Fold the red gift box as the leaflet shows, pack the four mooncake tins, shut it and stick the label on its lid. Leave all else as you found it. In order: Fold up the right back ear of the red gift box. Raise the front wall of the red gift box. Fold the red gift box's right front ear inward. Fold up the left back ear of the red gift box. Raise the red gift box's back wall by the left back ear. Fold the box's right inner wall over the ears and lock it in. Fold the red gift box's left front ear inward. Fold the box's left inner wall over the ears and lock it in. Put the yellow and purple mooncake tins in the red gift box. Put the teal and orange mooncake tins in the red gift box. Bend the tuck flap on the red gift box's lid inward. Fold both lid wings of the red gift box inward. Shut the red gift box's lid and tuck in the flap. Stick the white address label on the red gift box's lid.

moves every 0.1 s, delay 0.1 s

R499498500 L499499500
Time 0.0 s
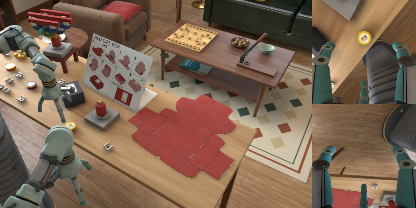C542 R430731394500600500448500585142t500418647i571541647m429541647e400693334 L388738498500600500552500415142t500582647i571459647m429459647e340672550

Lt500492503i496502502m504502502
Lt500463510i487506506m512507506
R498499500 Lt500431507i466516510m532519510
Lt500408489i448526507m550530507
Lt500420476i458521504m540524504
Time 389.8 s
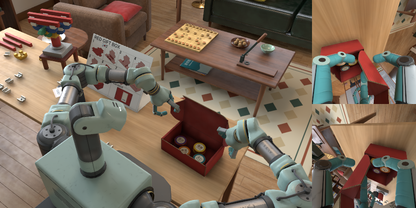C542 R579732440496584554406515469046t500469632i527515633m473515633e597677338 L517732491554584506513485598046t500531632i527484633m473485632e413686491

R513497482497508512500 L480497509488492500500
R516496488497509512500 L485496513488491500500
R517496498495511513500 L495495516487489501500
R517494510494514514500 L506495519485486503500
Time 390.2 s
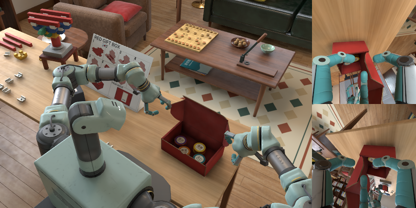C542 R583731434488585552402499479046t500469632i527515633m473515633e597679333 L510731494553585499503500600046t500531632i527484633m473485632e408687491

R518494521493516514500 L516495521485484504500
R517495523493516514500 L518495522485484504500
R512496517495512510500 L513496516490488503500
hold
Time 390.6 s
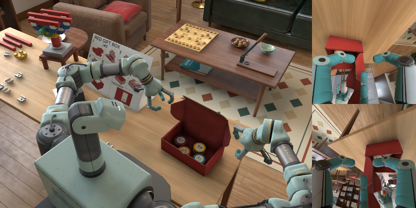C542 R589730440483586548402482498046t500469632i527515633m473515633e597678341 L515730501550586493484518597046t500531632i527484633m473485632e417686492

hold
hold
L499498499
R499499501499501500500t500502500i498499499m502499499 L501499500499499500500t500498500i498501500m502501500
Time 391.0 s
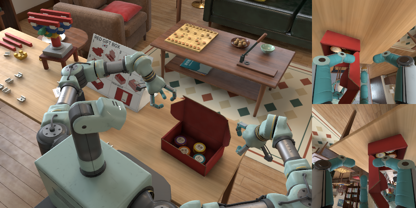C542 R590729441482586548402479501046t500469632i527515633m473515633e597678342 L516730502550586492481520596046t500531632i527484633m473485632e418686492

R497498511497504502500i494497498m505497498 L511497500497497501500t500497500i495503498m505503498
R495496521495507505500i498499500m502499500 L521495500494493503500t500498500i498501500m502501500
R492494529494510507500t500504499i494497498m507497498 L530493500492491504500t500496498i493504497m506504497
R491494531494510507500t500499500i503502501m498502501 L532494499491490504500t500501500i502499501m497498501
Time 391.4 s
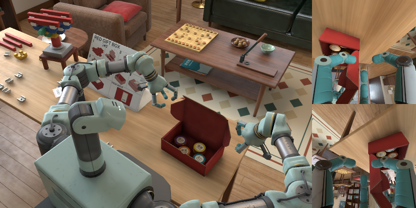C542 R589729445481587545403476507040t500471632i523513632m476514632e595677349 L520729503548587491476523594040t500529632i524486632m476487632e425685492

R484495527496507505500 L530495491493493503500m497498501
R477496521t500499501i503502501m497501501 L525496483t500501501i503498501m497498502
R471497518 L523497476
R471498515t500505500i496498500m504498500 L521499475t500496500i497502500m503502500
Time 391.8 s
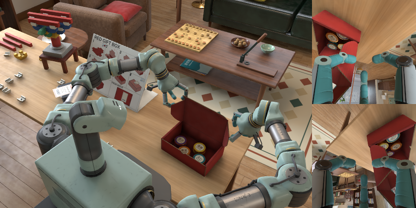C542 R584728454480588542406471516042t500471633i525514633m475514632e593676359 L530728500546588488468529590042t500529632i525486632m475486632e435684491

R475501507501498499500t500504499i496498499m504498499 L513502477502502499500t500496499i497502499m503502499
R481505498502496498500t500509496i488494494m511494494 L502505481503504498500t500491497i489506495m511506495
R485508490503494497500t500513493i482491489m517490489 L493508483504506497500t500487493i482509489m517510489
R486509487504493496500t500513494m516491490 L490509484505507497500t500487493i483508490m517510488
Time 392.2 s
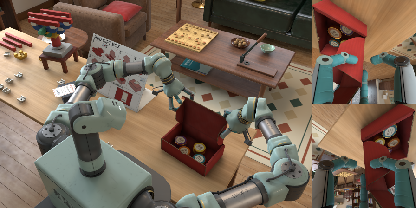C542 R576729457480588543405472512027t500478631i519509629m481511630e593677360 L534729492547588488471528591028t500522631i519491629m480489630e436685491

R485512485505493494500t500495503i506505505m494504505 L489512483507508496500t500505503i505495505m495497504
R485516485507492491500t500489506i514510510m486509509 L488516482510508496500t500511506i514490510m487491509
R485521485508491489500i518512511m483511510 L488520482512509495500t500511506i518487511m483488511
R486522488508490488500i514511507m493505503e503509490 L490522483513509495500i514488507m493495503
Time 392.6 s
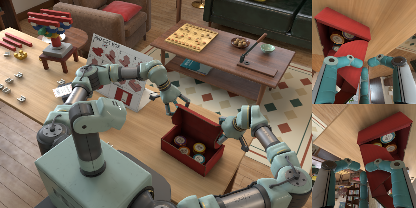C542 R572733452483587547402479502028t500477632i519508630m480511632e594680354 L530734487550586492480520596027t500523631i518492630m480489632e430689491

R487524491507491487500t500498500i511511505m498501500 L493524486514509496500t500502501i511489505m497498501e489511500
R490524493507492486500i507509503 L496524488514508496500i507491503m500499499
R493517496505494490500t500499500i503507501 L498517492511506498500t500501500
R496509497i499504500m501500499 L499509496i500496500m501499499
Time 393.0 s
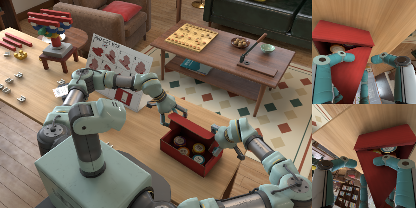C542 R568741449491584553401495491044t500473632i531517635m475513633e595683352 L528741483554584500491505599044t500527633i531483635m474486633e426692491

R498502499i497502499m502500499 Li498498500m502499500
Ri495501499 Li496499500
Ri494500499 Li494500499m503500500
Ri493499498m503501500 Li493502498
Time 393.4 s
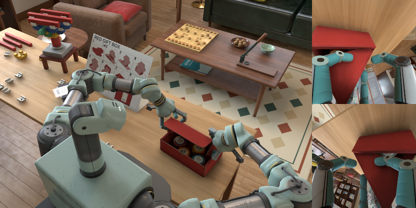C542 R568743449492584554401498488044t500473633i530518635m475513632e595683351 L528743483554584502493502600045t500527633i531482635m474486633e426692491

R498501498i492498498 L499502498i492502498m504500500
R497503497500501499500i498500500 L499504497501501500500i498500500m503500499
R496505497501500498500t500503498i496497498m506498497 L498505496502501499500t500497498i496503498m506502497
R497505498501499497500t500507497i492495496m510496495 L499505496503502499500t500494497i492505496m510504495
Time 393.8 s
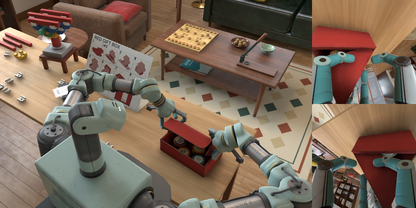C542 R567744449492584554401498489042t500473633i527516634m475513633e595683351 L528744482554584502494502600042t500527633i528484635m475487633e426693491

Rt500509496i488494494m513494493 Lt500492496i488507494m512506494
R499501499t500497501i497500499m499502501 L499501499i489505494m512505495
R498500499500500499500m496505504 Lt500506503i500498501m497495503
Rt500493503i502504502m494507505 Li502495502m494492505
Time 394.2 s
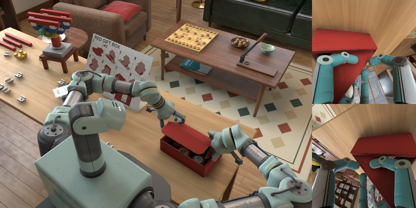C542 R567745448494584554401500488030t500477630i522510631m480509630e595684351 L528745482555583503495499600025t500519629i521491630m482492629e425694491

Ri502505502m495506503 Li503494503m492491505
Li503493503m494493503
Ri502506502 L500498499t500503500i504492502m494495501
L497489503t500506501i507490503m492495502
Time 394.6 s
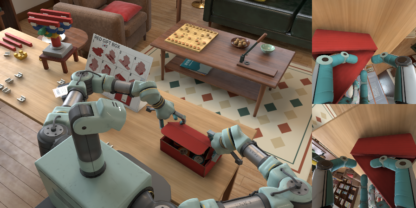C542 R567745448494584554401501488040t500473633i524511632m474516634e595684351 L527745482555584503495499600041t500527633i524488632m474484634e425694491

Ri501506502m500501500 L493479508t500504500i505491501m495498500
Rm501500500 L492467507t500505505i513488510m493497508
Ri500505502m503500500 L493462502t500510512i514488514m493497512
Rm504499499 L495459496t500512513i509497512
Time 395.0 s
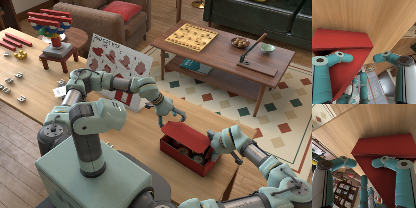C542 R567745448494584554401501488043t500473633i525515633m473516634e595684351 L526738484555583503495500600060t500533636i535476639m466480638e423689492

Ri499503501 L497460493500499501500i500503504
Rm505498499 L499467486499497506500t500504503i496506500
Ri499502500 L501476479497494513500
Ri499501500m505498498 L503482473496491517500i498502500
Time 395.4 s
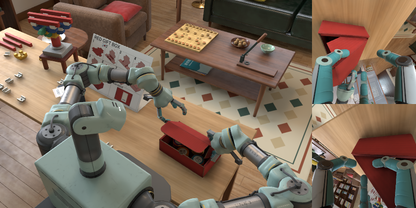C542 R567745448494584554401501488042t500473633i525516633m474515634e595684351 L524726481552585504493500600073t500544647i541478647m462477647e426681492

Ri498501500m505499498 L505484471495490519500i496499500
Ri498500500 L505485471496490519500
L505485471495490519500i494498500
L504486472496490519500i498499500
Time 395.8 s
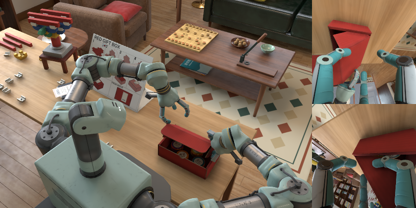C542 R567745448494584554401501488040t500473633i525515633m476513632e595684351 L525721472532595504482502598072t500544647i538479647m462477647e441670489

Ri497500500 L504486473495489519500i500499500
Ri497499500 L504485473495490519500
Ri497499499m504501500 L506488472496490518500i501500500
L517499468498493512500
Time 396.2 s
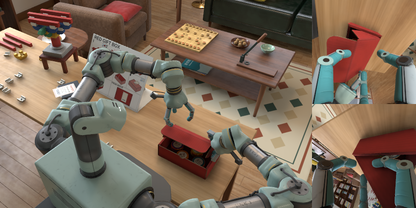C542 R567745448494584554401501488039t500473633i525515634m476513632e595684351 L526717463509600501470501595072t500544647i538478647m462477647e455661482

L528513467
Rm504502500 L526521475502499500500
R500498499t500496500i501503499m500504500 L515522486503500497500
R504489497t500492505i507507507m493508508 L503514496
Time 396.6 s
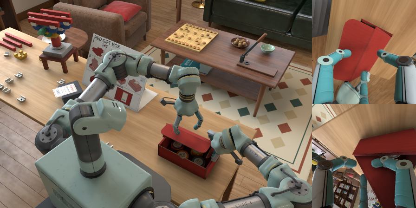C542 R567745448494584554401501488039t500473633i524514633m476513633e595684351 L534721453501600502465499594072t500544647i538478647m462477647e467663477

R508479497499499499500t500490507i509508508m491509508 L498507499
R509475502498493496500t500493506i509508508m491505507 L498501500501500499500
R506479507496487493500t500496503i506506504m496500501
R504484512494482490500i501500500
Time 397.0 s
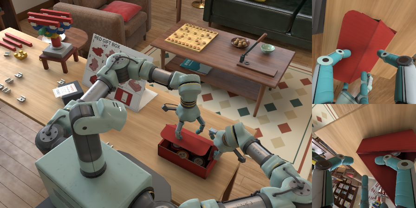C542 R570739448494585553401503484061t500463639i534521641m468521641e595679351 L534724452503600504465498594072t500544647i538478646m462477647e467664477

R501486515493480489500t500498501i499497498m500498499
R501486515492479489500t500500499
R500485515493479489500i499498499 Li499500500
R501486514493479488500
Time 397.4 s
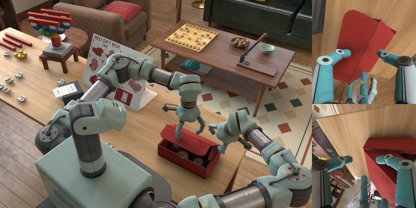C542 R571735453493590544409512461060t500462640i533519640m467519640e592672360 L534724452503600504465498594072t500544647i539478646m462477647e467664477

R500486514493480488500
R501486515493480488500
R500486515493480489500
R500485515493479489500
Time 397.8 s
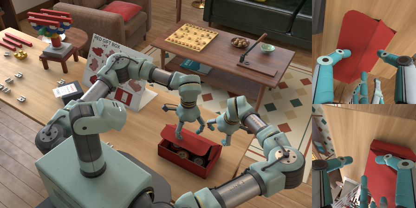C542 R572731457496594534423519439060t500462639i533519640m467519640e587666369 L534724452503600504465498594072t500544647i538478646m462477647e467664477

R500489516493480489500
R497505527495486492500
R494523539
R491538548
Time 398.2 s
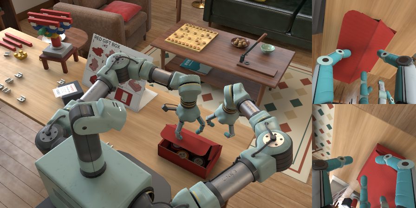C542 R572729464500596527440521423060t500462639i533519640m467519640e580665381 L534724452503600504465498594072t500544647i538478646m462477647e467664477

R490542549
R488542537
R487540523
R487539511
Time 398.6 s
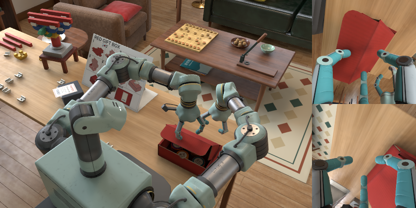C542 R569744480500597526441520422060t500462639i533519640m467519640e571676395 L534724453503600504465498594072t500544647i538477646m462477647e467664477

R488536507
R491526504 Li499502501
hold
hold
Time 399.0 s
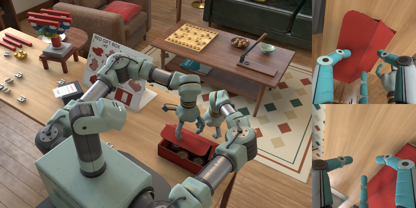C542 R566756483500597526440521422060t500462639i533519640m467519640e569683398 L534724452503600504465498594072t500544647i538478647m462477647e467664477

Li499501500
hold
R498499498500499500500 L499500499
R493500496500497500500 L498500495500497500500
R487501493500494500500 L496500491500494500500
